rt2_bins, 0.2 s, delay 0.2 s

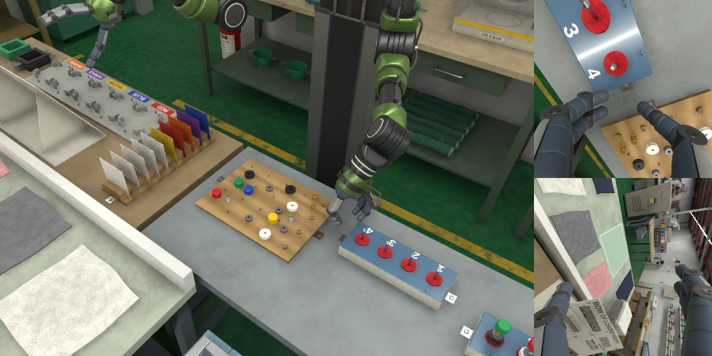R 648 -363 402, 87 -22 -44, 43 -11 90, 126, tips 0 -75 146, 12 74 147, -12 74 147. L 452 334 71, 0 1 -100, 88 -47 0, 36, tips 0 27 145, 12 -26 147, -12 -26 147. Base. Camera 1138 626 897, -56 -45 -69, -61 79 -1

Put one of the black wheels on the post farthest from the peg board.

0 128 128 128 128 128 128 0 128 128 128 128 128 128 128 128 128 121 92 125 128 128 128 183 128 128 128 128 128 128 128 128 128 128 128 128
